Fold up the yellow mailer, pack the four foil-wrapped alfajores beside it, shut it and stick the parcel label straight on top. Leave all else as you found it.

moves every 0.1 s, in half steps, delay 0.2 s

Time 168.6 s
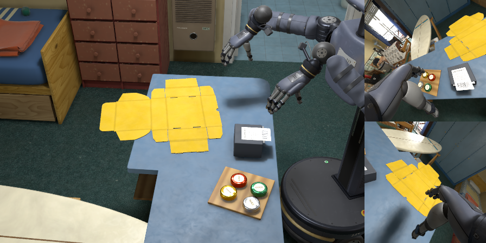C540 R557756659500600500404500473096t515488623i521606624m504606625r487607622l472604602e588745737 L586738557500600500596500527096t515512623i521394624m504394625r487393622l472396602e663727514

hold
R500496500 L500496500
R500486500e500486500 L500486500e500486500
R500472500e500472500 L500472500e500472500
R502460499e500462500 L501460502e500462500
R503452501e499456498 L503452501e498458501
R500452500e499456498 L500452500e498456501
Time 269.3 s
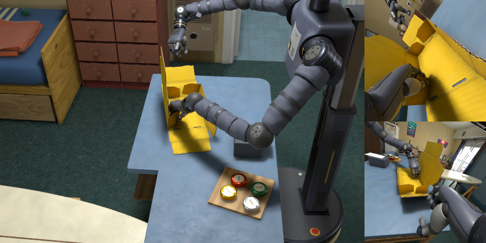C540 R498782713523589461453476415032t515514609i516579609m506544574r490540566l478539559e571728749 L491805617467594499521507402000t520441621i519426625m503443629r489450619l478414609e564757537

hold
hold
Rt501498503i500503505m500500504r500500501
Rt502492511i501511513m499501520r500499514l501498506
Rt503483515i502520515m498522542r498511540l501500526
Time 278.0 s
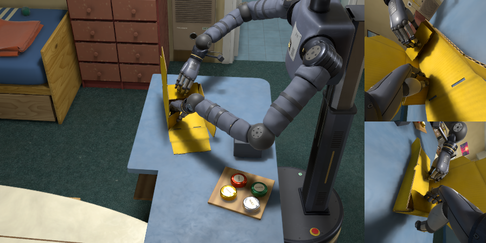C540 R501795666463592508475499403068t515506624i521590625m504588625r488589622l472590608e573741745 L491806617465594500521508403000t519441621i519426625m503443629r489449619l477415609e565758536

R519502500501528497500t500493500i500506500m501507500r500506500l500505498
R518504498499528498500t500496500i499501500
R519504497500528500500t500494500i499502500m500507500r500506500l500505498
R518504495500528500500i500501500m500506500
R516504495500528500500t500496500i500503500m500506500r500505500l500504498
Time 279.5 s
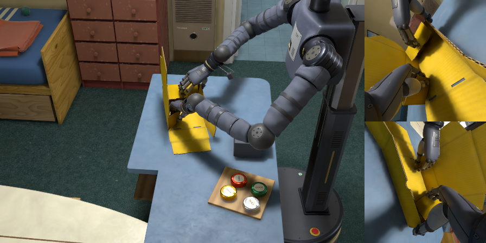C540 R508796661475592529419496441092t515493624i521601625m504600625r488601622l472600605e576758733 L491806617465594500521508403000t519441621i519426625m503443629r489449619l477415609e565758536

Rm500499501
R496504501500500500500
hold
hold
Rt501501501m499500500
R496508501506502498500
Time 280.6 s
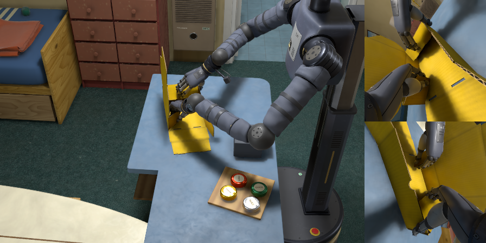C540 R506798661476590537417501445092t515493625i521601625m503600626r488601622l472600605e573760729 L491806617465594500521508403000t519441621i519426625m503443629r489449619l477415609e565758536

R493512504509510496500t500501500m501500500
R493510504509512496500
R493510504508512497500
R493512507508512497500r499499500
R494510509508512497500t500499500e487498484
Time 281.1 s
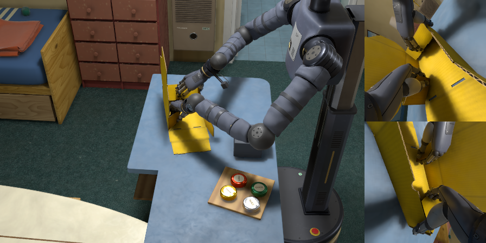C540 R506800662482587547412508453091t515494625i521601625m504600625r488602622l472600605e571761723 L491806617465594500521508403000t519441621i519426625m503443629r489449619l477415609e565758536

R494510509507514496500
Rr498498500
R493506504502504499500
Rt500503500r498497501
Rr498496501
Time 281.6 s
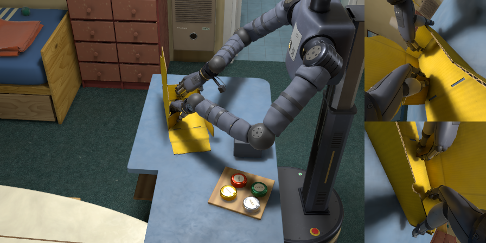C540 R506801663488584552409511461095t515491624i521601625m504600625r488603621l472600605e568761719 L491806617465594500521508403000t519441621i519426625m503443629r489449619l476415609e565758536

Rt500504500
R497504509500508500500r498496501
R499504513498510501500t500501500
R502504518495496503500t500499500r497495501
R506506524492478503500i500499500
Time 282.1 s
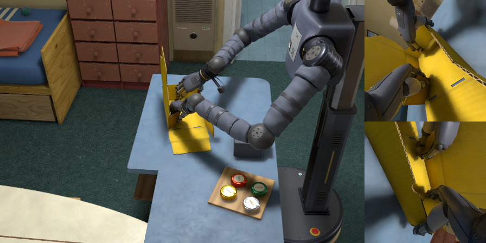C540 R505802663489584553408511463091t515495624i521601625m504600625r488603621l472600605e568762719 L491806617465594500521508403000t519441621i519426625m503443629r489449619l477415609e565758536

R507506526492470503500r497493501l500499500
R505506526491470501500i500499500m500499500r497491502l500498501
R501504523493470500500t500501500r498490502
R498504523493468500500t500502501i500499501m500501500r500492501
R496504524490468499500t500501500i500499500m500499500r501492501l499498501
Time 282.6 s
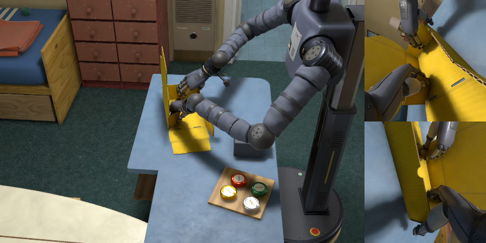C540 R506802667476587543419506442091t515494624i521600625m504600625r486603621l473600605e574759730 L491806617465594500521508403000t520441621i519426625m503443629r489449619l477415609e565758536

R494502523490468499500t500503500i500496500m500496500r501497501
R489502519493470497500t500508501i500496501m500498500r501496501
R482502516496470498500t500509501i500497501m500498500r501497501
R477502513496470498500t500508501i500497501m500498500r501498501l499498501
R474502512498470497500i500497500 L504528499
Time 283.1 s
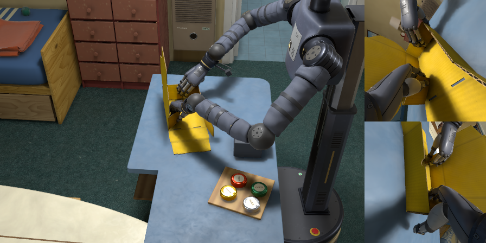C540 R505802671465589529441502420082t515499625i521596626m504597625r487602621l473598606e579751742 L491806617465594500521508403000t519441621i519426625m503443629r489449619l476415609e565758536

R473500510497470495500r499499500l499499501
R475500509497470495500t500502500i500499500m500499500r499500500e480460510
R475500509496470498500i500499500m500499500e479460509
R473498510496468498500r500499500l499501499e481468503
R473498510496468498500t500501500i500498500m499498500r500499500l499502499e480474499
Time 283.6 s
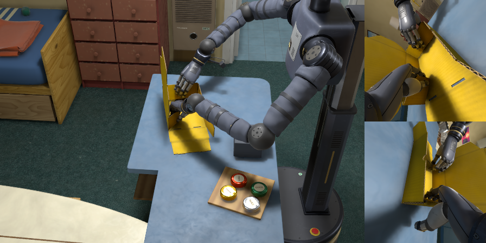C540 R500802672461591516466502406073t515506625i521593626m505596625r488600622l473596607e576742746 L491806617465594500521508403000t519441621i519426625m503443629r489449619l477415609e565758536

R474498507497470499500t500501500l500496502
R474498505499470498500
R475498502499468498500t500502500i500498500m500498500
R473496503498468501500t500503500i500497500m500498500l499500500
R477496501498472501500t500504500i500496500m500498500r500499500l500499500
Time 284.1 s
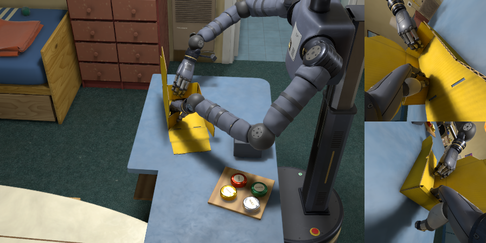C540 R494802674460592503495501400071t515507625i521592626m504594625r488599622l473593608e571736745 L491806617465594500521508403000t519441621i519426625m503443629r489449619l477415609e565758536

R484498498498482501500t500506499i499494500m500497500
R492500495t500506499i499493500m500497500l500499500
R495502496499500498500t501508499i499492500m500495500r500499500
R495502496t501509499i499489500m500493500
R495502496497500499500t501510498i499489499m500493499r500498500l499503499
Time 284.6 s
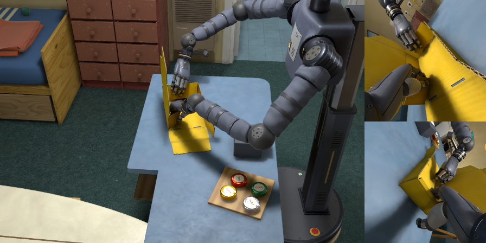C540 R491801673459591494513500401060t515515625i521589626m504590625r488599622l474587610e567738741 L491806617465594500521508403000t519441621i519426625m503443629r489449619l477415609e565758536

R497502495t500511498i499488499m500493499
R498502497t500511498i499487499m500492500r500498500
R498500497497502499500t500510498i500487499m500492500r500498500
R498500497t501510498i500486498m500492500r500498500
R498500497t501510498i500486498m500492499r500497500
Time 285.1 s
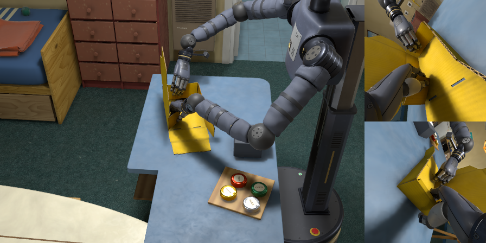C540 R491801671460591493513498401034t516530622i521579626m504579625r488596622l473587610e567738741 L491806617465594500521508403000t519441621i519426625m503443629r489449619l477415609e565758536

R498502497497500499500t501509498i499486498m500493499r500497500l499502499
R498502497t500508498i499486498m500493499r500497500
R498502497t500508497i499486497m500493499r500497500
R498500497t500508497i500486496m500493499r500497500
R498500497497500499500t501510496i500486496m500494499r500497500
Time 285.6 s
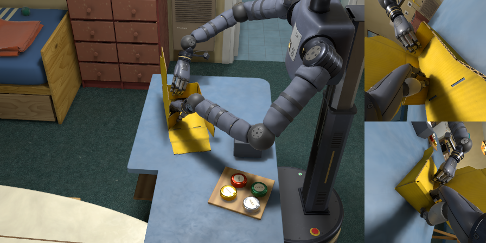C540 R491801669460591492513496401012t517542620i521569625m504569624r488592622l473586610e567739740 L491806617465594500521508403000t520441621i519426625m503443629r489449619l477415609e565758536

R498500494t501512495r500496500
R500500493497498499500t501514494i499486496m500495498r500496500
R501498490500496500500t502516493r500496500
R500498488500496500500t502517492i499486496m500495498r500496500
Rt502519491r500496500
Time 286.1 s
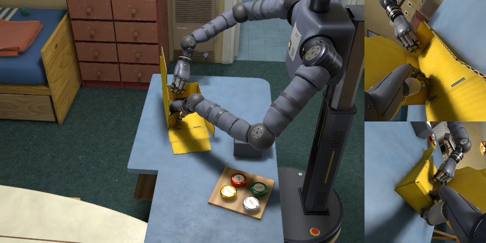C540 R491801669460591490513495401010t517541620i521566625m504566624r488587622l473586610e567740740 L491806617465594500521508403000t519441621i519426625m503443629r489449619l477416609e565758536

Rt502521490i499486495m500495499r500496500
Rt503522489i499485495r500495500l499503499
R499498491497498499500t503524489i499484495m501494499r500495499
R500498493486492504500t503525487r500495499 L506526498
R499500496475486509500t503526486i500483494m500493498r500495499 L503524498
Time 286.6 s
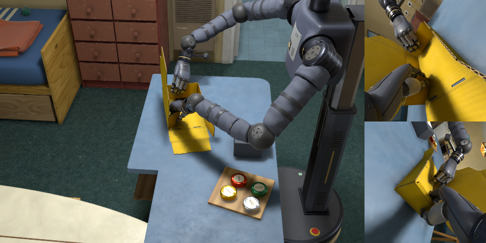C540 R491801669460591490514496401009t517541621i521565625m504565624r488580622l473586610e567740740 L491806617465594500521508403000t519441621i519426625m503443629r489449619l477416609e565758536

R499500496470482512500t503527485i500482493r500496500
R499498496468482514500m500493497r500496500 L503522498
R499498496467482512500t503526486i499481493m501492497r500496500e515534486 L503520498
R498500494470484512500i498480492m501491496r500496500
R499498491479490509500t503526486i498479492r500496500 L501520497
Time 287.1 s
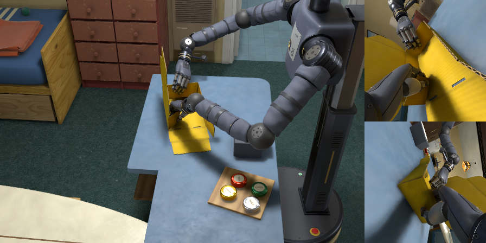C540 R491801669454582465528476407006t517544619i522564625m504564625r488573621l473585610e572747739 L491805617465594500521508403000t520441621i519426625m503443629r489449619l477416609e565758536

Rt503527485r500496500
R503494491494494502500t503528484i500479492r500496500l499503499
Rt503529483m500491495r500496499
Rr500496499
R503496491495496503500t502526486i500481493m500492496
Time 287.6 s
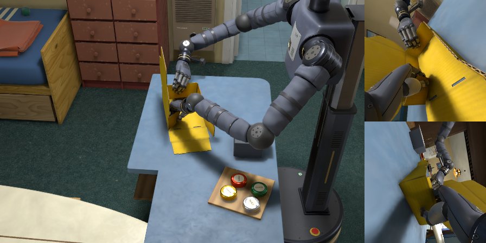C540 R490801669453576456533469411006t518542620i520564625m505564625r488567621l473585610e573751737 L491805617466594500521508403000t520441621i519426625m503443629r489450619l477416609e565758536

R505496490503502508500t501520491i500485495m500494497r500499500
R507498488509508513500t500514495i500489497m500496498r500500501l499504499
R506500487513512516500t499510497i500491497m500497498r500501501
R506504487515514516500t499508497i500492497m500498498r500500501l500504499
R506506487517514515500t499506498i500494498
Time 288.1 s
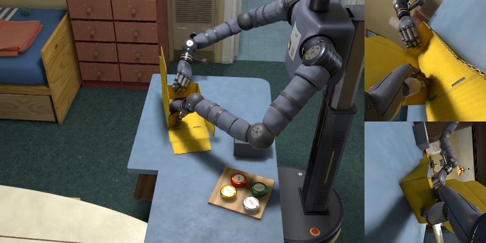C540 R491801669446576464529477407007t517542621i521564625m504564625r488565621l473586610e575750740 L491805617466594500521508403000t520441621i519426625m503443629r489450619l477416609e565758536

R504508488517514515500t499506498i500495499m500499499
R505514490509510513500t499505498i500496499r500499500l500501500e505490511
R505520492502502511500m499500500
R506526494499498510500t500506498i500497499
R506532494499498510500t502507498i500499500m500499500r500499500
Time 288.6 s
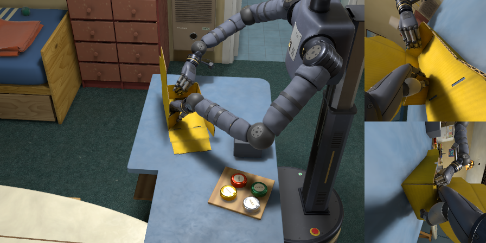C540 R491801668432571481520493402009t515539622i521563625m504563624r488565621l473589609e577746745 L491805617466594500521507403000t520441621i519426625m503443629r489450619l477416609e564758537

R507534493498500508500t504506499
R507538493500498507500t503504500i500495499
R507540493
hold
R505538497501498504500
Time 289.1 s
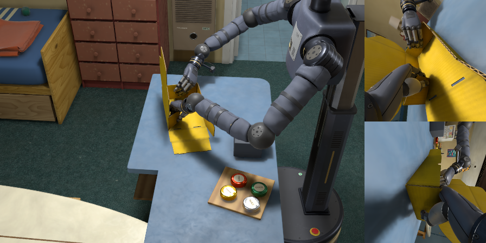C540 R492802668427565480520492402010t513537622i521562625m504563624r488564621l473589609e581749745 L491805617466594500521507403000t520441621i519426625m503443629r489449619l476415609e564757537

hold
R505536497500496507500
Rt504507498i500498499m500499500
hold
R504534495t505512497i499496499m500498500r500499500 Ll498501500
R502526496t506524490i499489496m500495498r500497499l499500500 L499518498
R501518497502494506500t508536480i499482492m500491496r500495499l500499500 L499516498
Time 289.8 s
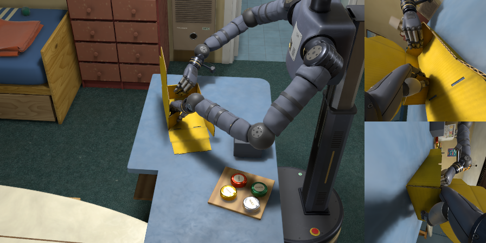C540 R492803668428566481519493402009t512536622i521559624m504562624r488564621l473589609e580748745 L491805617466594500521507403000t520441621i519426625m503443629r489449619l476415609e564758537

R498512497501494504500i499481492
R495504496t508535480m501492497r500497499 L499514498l498502501
Rr500497499 L499514498
Ri501482492
R495504496
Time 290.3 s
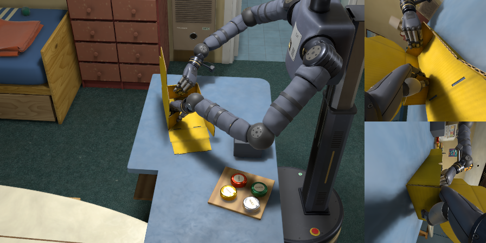C540 R492803668428567482519494402003t512539622i519557624m504558623r488560620l473585610e579748745 L491805617466594500521507403000t520441621i519426625m503443629r489449619l477416609e564758537

Lt501469478l498500500
hold
hold
R499512496t505531483i497485493m499495497r500498500l499504499
R501518497t504528486i497487494m499496498r500499500
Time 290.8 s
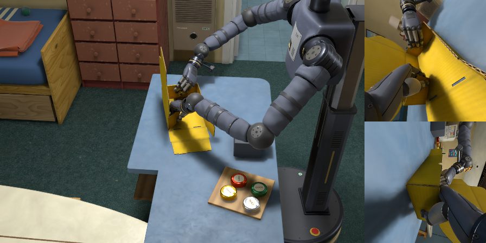C540 R491802668427566481520494402003t514539622i523557624m505558623r488559620l473584610e580748745 L491805617466594500521507403000t520441621i519426625m503443629r489450619l477416609e564757537

R502526496t504525488i497489495m500497498
R504532495498494504500t504524489i499489496m500497499r500498500l500503499
R505536497499494506500t506523490i499490496
R505542497t506522490
R507542496t506521491m500498499
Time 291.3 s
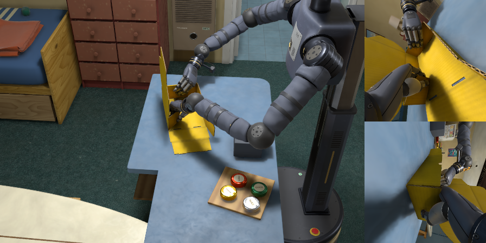C540 R492803668427566481519493402004t512539622i521557624m504558623r488559621l473587610e580749745 L491805617466594499521507403000t520441621i519426625m503443629r489449619l476416609e564757537

R505542497i500491497
Rr500498499
R505542497497494507500
Rt506520492
hold
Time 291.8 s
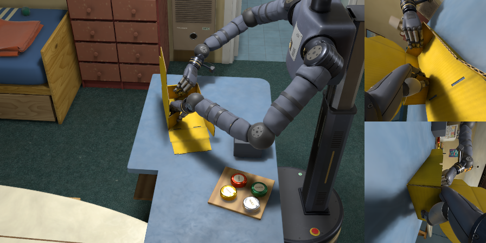C540 R492803668427566482520495402004t512538622i521557624m504558624r488558621l473587610e580748745 L491805617466594500521507403000t520441621i519426625m503443629r489449619l476416609e564757537

Ri499492496 Lt500469478l500502500
hold
Rt504519493i499492497
Rt503515495i500494498m501500500
R508546497t503512496i500496499m500501500r500500501
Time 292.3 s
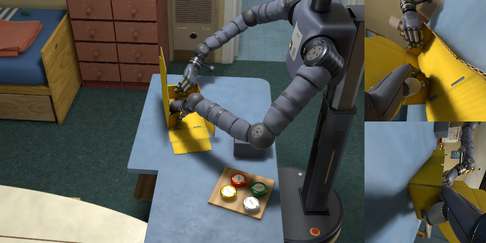C540 R491803668426565482522498402005t514538622i521557624m504558623r488558621l473587610e579748745 L491805617466594500521507403000t520441621i520426625m503443629r489449619l476416609e564757537

R508548497t503510497i500497499l500503499
R508550497t503509497i499497499
Rt502508497m500501500r500499500
Ri499498499
Rt502507498m500501501
hold
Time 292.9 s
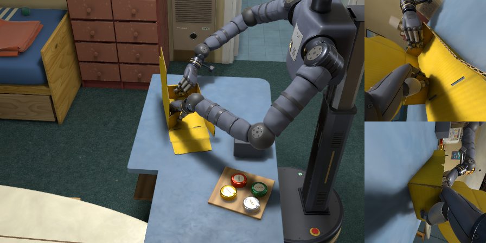C540 R491803668425564482523499403006t514537623i521558624m504559623r488558622l473588609e579747745 L491805617466594500521507403000t520441621i520426625m503443629r489449619l476417609e564757537

Rt502506499i500499500 Lt500474482i500511498m502521490l501501500
R508542497488500493500t501503499m500500499l500501500 L497514499499496496500t499488494i500505500m501509497
R503534498490500488500t500499500i500501500r500501500e508522490 L497512499498494494500t500501500i500499500m500499500r500499500l500499500
R501522497491500487500t501498500i500502500m500502500r500502500l500502499 L499510498498494494500t500502500i500498500m500499500r500498500l500498500
R496508498496498493500t502497500i500504500m500504500r500504500l500503499 L499508498497494495500t500503499i500497499m500498499r500497500l500496500
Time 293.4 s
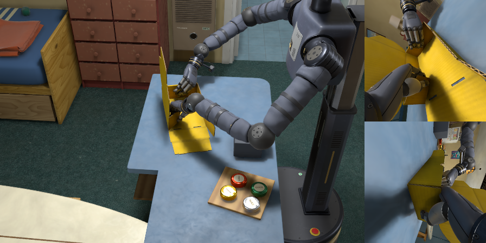C540 R492803668429568482522497402008t512536623i521558624m504560624r488558621l473589609e579747745 L491805617467594499523507403000t520442621i519426625m503442630r489449619l476417609e564758537

R492496498498496497500t501497500i500505500m500505500r500504500 L499506498497494495500t499503499i500496500m501497499r500495500
R491488497498496494500t501488501i500511501m500511501r500511500l500508497 L502504499498494494500t497521501i500490500m501488497r500491501l499493499
R493482497501498490500t501488501i500511501r500511500 L502500499499494496500t495534503i501489501m501486498r499487502l497490497
R496480498501500487500t501494501i500504501m500503501r500506500l501500500 L503496498499494498500t495530502i501499500m500497497r499494502l497496499
R496474498505500482500t501491501i500508501m500507501r500510500l500503498 L511484491498496494500t497521501i501495500m500497498r499490501l496492496
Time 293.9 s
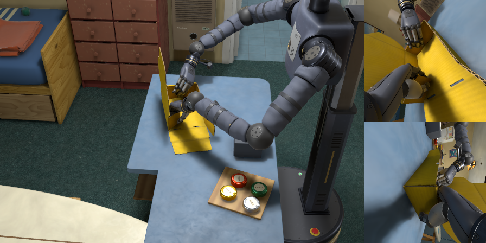C540 R491803668437575480521492403025t514528623i521567625m504569624r488566622l472595607e576746744 L492806616471596496528505404013t519454621i519418625m504434628r489442620l476409608e564758537

R494466499509502477500t501484500i500515500m500515500r500514500l500508496 L517472479498496489500t499515501i501488500m500492499r500486501l499493497
R494464499511502473500t500477500i500523500m500521501r500523500l500508496 L519462474498492487500t500517501i500482500m500482499r500478500
R496464498510502472500t500482500m500517500l499507496e464458488 L520462472500490486500t500522501i500486499m500479500r500473500l500496498
R496464498510504472500 L518462476501484487500t500523500i500492499m500475500r500472500l500497498
R496464498510504472500 L517464479502476489500t500520499i500496499m500479500r500481500
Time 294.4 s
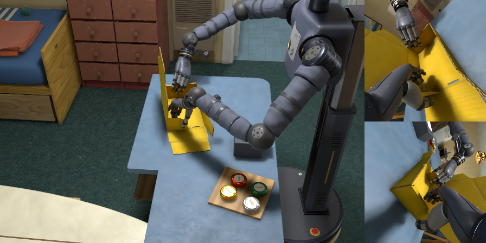C540 R490795667454588487519495402068t515506624i521589626m504588626r488589622l473602603e569738743 L496799612479598494534501406065t515489624i521400626m504418625r488419622l472398604e565755533

R498470494510506475500 L520466482503470491500r500490499
R500474486507510478500 L519470485505466492500r500496499
R509482473505518485500l499501499 L518476488506466494500
R514490462502524492500l499500500 L520482490508466497500r500498500
R518498457499528496500l500499501 L521486491509464499500
